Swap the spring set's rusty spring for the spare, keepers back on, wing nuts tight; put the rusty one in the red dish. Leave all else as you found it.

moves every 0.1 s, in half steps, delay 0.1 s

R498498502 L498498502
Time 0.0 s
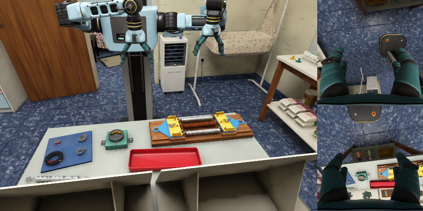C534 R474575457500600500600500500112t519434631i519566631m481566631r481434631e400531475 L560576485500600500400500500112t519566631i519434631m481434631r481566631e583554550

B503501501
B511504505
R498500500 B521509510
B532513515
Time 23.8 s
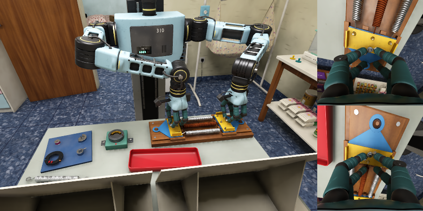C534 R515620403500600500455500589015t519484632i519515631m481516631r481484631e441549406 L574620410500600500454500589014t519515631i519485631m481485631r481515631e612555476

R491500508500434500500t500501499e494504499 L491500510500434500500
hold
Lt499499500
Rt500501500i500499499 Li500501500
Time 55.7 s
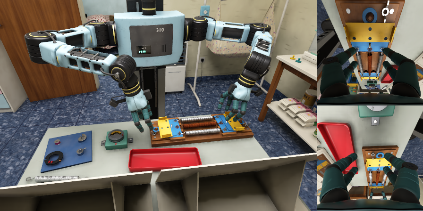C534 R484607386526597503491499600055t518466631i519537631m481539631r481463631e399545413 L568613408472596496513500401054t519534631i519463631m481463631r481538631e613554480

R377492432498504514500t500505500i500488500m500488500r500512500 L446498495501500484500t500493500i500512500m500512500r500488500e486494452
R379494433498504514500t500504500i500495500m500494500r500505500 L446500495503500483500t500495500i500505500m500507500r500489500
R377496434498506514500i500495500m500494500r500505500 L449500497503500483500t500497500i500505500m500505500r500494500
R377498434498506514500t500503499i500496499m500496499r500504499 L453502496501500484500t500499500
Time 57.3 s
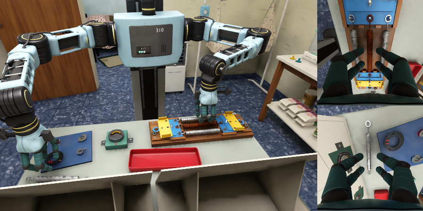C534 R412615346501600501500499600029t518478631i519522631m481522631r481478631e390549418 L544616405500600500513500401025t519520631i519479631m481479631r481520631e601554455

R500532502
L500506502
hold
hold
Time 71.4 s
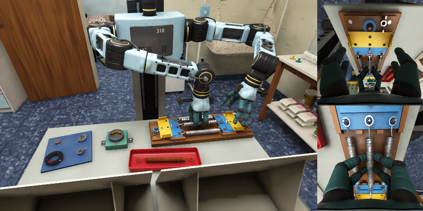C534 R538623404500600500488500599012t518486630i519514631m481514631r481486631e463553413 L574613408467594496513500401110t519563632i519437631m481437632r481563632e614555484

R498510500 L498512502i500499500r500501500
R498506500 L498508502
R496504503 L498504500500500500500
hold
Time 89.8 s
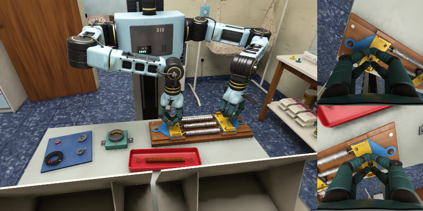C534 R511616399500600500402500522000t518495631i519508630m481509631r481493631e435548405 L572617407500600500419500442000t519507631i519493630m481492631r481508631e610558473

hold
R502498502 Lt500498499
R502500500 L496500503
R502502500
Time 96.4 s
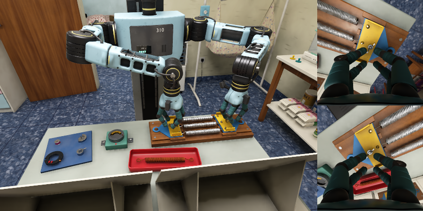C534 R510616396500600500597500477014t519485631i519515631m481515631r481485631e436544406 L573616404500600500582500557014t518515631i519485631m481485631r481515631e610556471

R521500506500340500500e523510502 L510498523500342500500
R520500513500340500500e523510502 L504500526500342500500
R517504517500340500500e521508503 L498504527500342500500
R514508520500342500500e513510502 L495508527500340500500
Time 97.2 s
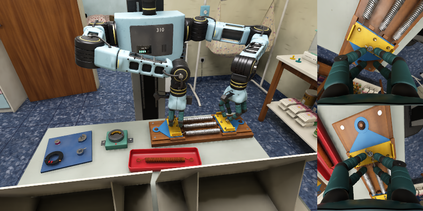C534 R516618400499600500517500599014t519485631i519515631m481515631r481485631e441548406 L574618411500600500438500579014t518515631i519485631m481485631r481515631e612556477

R489504482500632498500e494498499 L507504481500632500500
R483502483500652498500e487498498 L503500479500652500500
R479498483500658500500e486494498 L498498478500658500500
R476500488500658500500e486492498 L492498477500658500500
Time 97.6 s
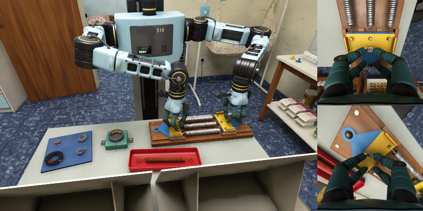C534 R514620397500600500574500567015t519485631i519516631m481515631r481485631e440548406 L575620408500600500499500600015t519515631i519484631m481485631r481515631e611557475

R475500494500658500500i500499500 L488500478500658500500t500500501e492494475
R474498500500658500500 L483498483500658500500i500501500
R472498505500658500500t499501500 L479498485498658500500t500499501
R475500510500658500500 L476500490498660500500t500499500
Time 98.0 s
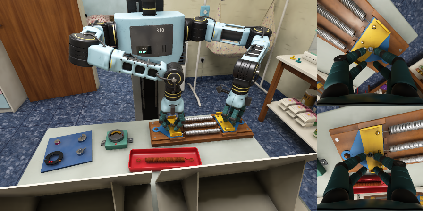C534 R510620396500600500599500484015t519485631i519516631m481515631r481485631e437546405 L573620405500600501577500563015t519516632i519484631m481485631r481515631e610556471

R478500514500658500500 L473500495498660500500
R481500519500658500500e486488500 L474500500500658498500
R485498521500658500500 L473498507500658498500i500502499
R490498524500658500500t501501500 L475498510500658500500e499494496
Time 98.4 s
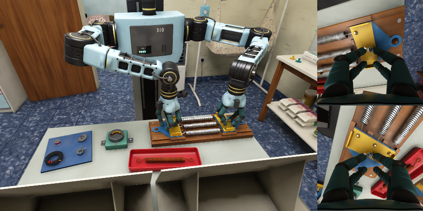C534 R507620398500600500550500413015t518485631i519515631m481515631r481485631e433545405 L569620404500600500598500479015t519515632i519484631m481485631r481515631e609557469

R494498525500660500500 L478498516500658500500e500492498
R498500523500632500500 L482498515500632500500t499499499
R498500514500586500500i500499499 L488498512500584500500
hold
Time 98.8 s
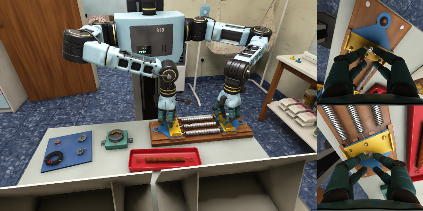C534 R507620402500600500470500405015t519485631i519515631m481515631r481485631e433543405 L566620406500600500551500414014t519515631i519485631m481485631r481515631e609556468

hold
hold
hold
R497494494500450500500 L503496493500452500500i500502500
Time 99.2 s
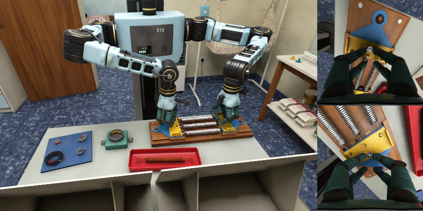C534 R507620402500600500460500408014t519485631i519515631m481515631r481485631e433543405 L566620406500600500542500409014t518515631i519485631m481485631r481515631e609556469

R496490487500402500500e500500500 L508492488500404500500
R497486480500362500500e502502500 L514488485500362500500t501500500i500501500
R502486477500348500500i500500501e502504500 L518486487500348498500t500501500i500499500
R508484478500344500500t500499500i500501501e504510499 L521484492500344498500
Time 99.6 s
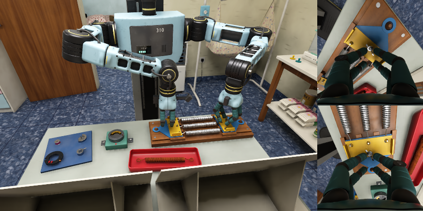C534 R506618400500600500511500401013t519486631i519514630m481515631r481485631e433543405 L567619404500600500581500442012t518514631i519486631m481485631r481515631e609556468

R511486480500342500500e512506500 L524484496500342498500
R515488483500342500500 L523486502500342500500
R518490489500342500500 L522490508500340500500
R521494494500340500500 L519494515500342500500e507498517
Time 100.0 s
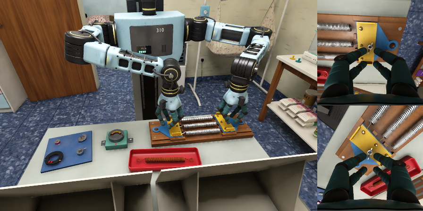C534 R509616396500600500584500446015t519485631i519515631m481515631r481485631e434544405 L571616403500600500596500526014t518515631i519485631m481485631r481515631e609556469

R522498498500340500500 L517496517500342500500e507494517
R523498504500340500500 L512498520500342500500
R520500511500342500500e523508502 L508498523500340500500
R519502515500342500500e521506503 L502502526500340500500
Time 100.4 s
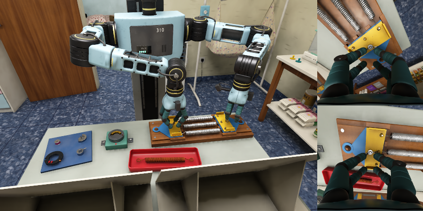C534 R513616396499600500595500533015t519485631i519515631m481515631r481485631e438546406 L574616406500600500539500592014t518515631i519485631m481485631r481515631e610555473

R516504520500342498500e514506502 L496504527500342500500
R512514522500342498500e514510502 L492514526500342500500
R506520523500358498500 L488520522500358500500
R500522510500440500500 L494520511502440500500
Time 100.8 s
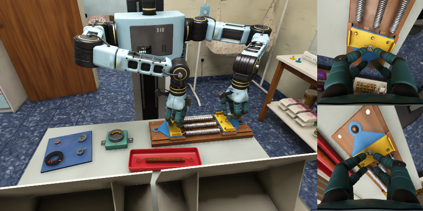C534 R516617399500600500534500594015t519485631i519515631m481515631r481485631e440547406 L574617410500600500453500588014t518515631i519485631m481485631r481515631e612555476

R495514495500536500500 L502512498500536500500e497502492
R491506483500612500500 L506504485500612500500e496496487
R486502480500646500500 L505502479500646500500e495494483
R481500483500656500500 L500500478500656500500
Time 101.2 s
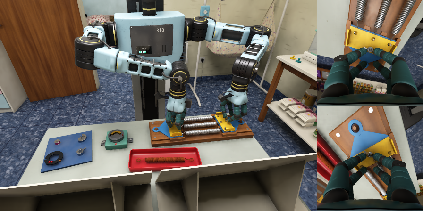C534 R515620399500600500539500592015t519485631i519515631m481515631r481485631e441549406 L574620410500600500457499590014t518516631i519485631m481485631r481515631e612556476

R477500486500658500500 L496500476500658500500t501499500
R474500492500658500500e479498497 L490498477498658500500
R473500496500658500500t500501499e477494498 L484498480498658500500
R474500502500658500500i500499499e482486499 L479498483498658500500
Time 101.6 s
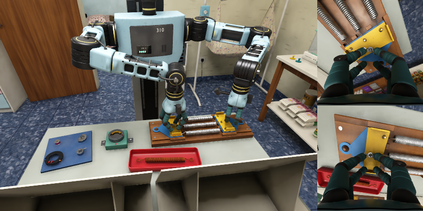C534 R512620396500600500598500518015t519484631i519516631m481515631r481485631e438548405 L574620406500600501553500585015t519515631i519485631m481485631r481515631e610556473

R475500506500658500500 L476500488500658498500t500499500e489498473
R476498512500658500500t500501500 L474500492500658498500
R478498516500658500500i500499500m500499500r500501500 L473498498500658498500
R483498521500658500500i500497499m500497499r500503499 L472498505500658500500t499499500
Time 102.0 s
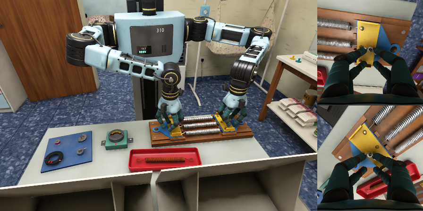C534 R508620397500600500576500435015t519484631i519515631m481515631r481485631e435546405 L571620403500600500599500513015t519515631i519485631m481485631r481515631e609556469

R488498524500660500500 L473498509500658500500
R492498526500660500500e498492500 L478498514500658500500e500496498
R496498525500650500500e502490502 L481498517500650500500e500494502
R499498518500608500500t500502499 L486498515500610500500
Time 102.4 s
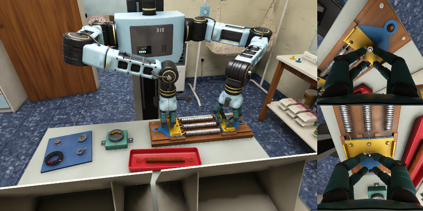C534 R507620401500600500496500400014t519484631i519514631m481513630r481487630e432545405 L567620405500600500572500431014t519515631i519484631m481485631r481515631e609556468

R500500510500560500500i500498500 Li500501500
L494500503500524500500
hold
R496498503 Li500502500
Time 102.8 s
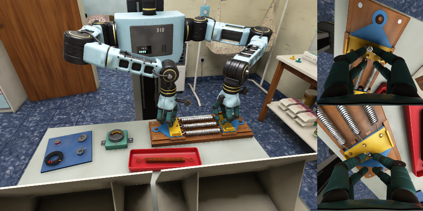C534 R507620402500600500461500408013t518485631i519514631m481512630r481487630e433544405 L566620406500600500542500409014t519515631i519484631m481485631r481515631e609556469

hold
L498498502
R498498498500474500500 L500496498500474500500
R496494490500428500500 L505494493500426500500
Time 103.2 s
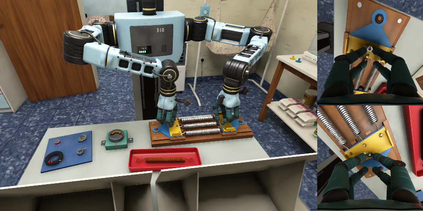C534 R507620402500600500461500408013t518485630i519514631m481512630r481487630e433544405 L566620406500600500541500409014t519515631i519485631m481485631r481515631e609556468

R495490483500384500500i500498499e500502500 L510490488500382500500
R498486478500358500500i500498499e500502500 L516486487500356500500i500500499e500496498
R502484477500348500500t500499501i500502500m500503501r500497501e504502499 L520484488500346500500i500499500e502494502
R509484480500344500500e510506500 L523484494500342500500e501496504
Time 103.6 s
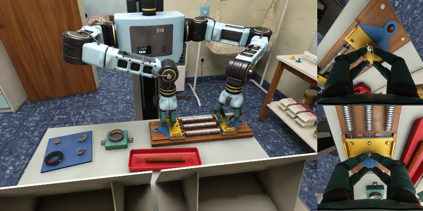C534 R507618399500600500522500402010t518486630i519512630m481512630r481487630e432544405 L568618404500600500587500451013t518515631i519486631m481485631r481515631e609556468

R513486484500342500500e514508500 L522486500500340500500e503498508
R518490487500340500500e520508501 L523488506500342500500e507496515
R521492490500340500500e520512501 L520492511500342500500
R521496494500340500500e527508502 L519496515500342498500
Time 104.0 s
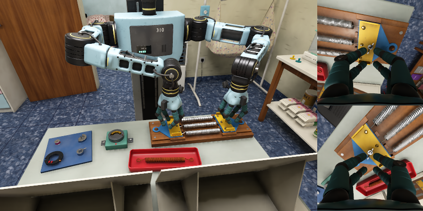C534 R509616397500600500584500446013t518485631i519514631m481515631r481485631e434545405 L571617404500600500596500527013t518515631i519485631m481485631r481515631e609555470

R523498502500342500500e525510502 L514498520500342498500
R521500506500342500500e523510502 L510498523500342500500
R520500513500342500500e523508502 L506498525500340500500
R517502517500340500500e521506503 L500502526500340500500
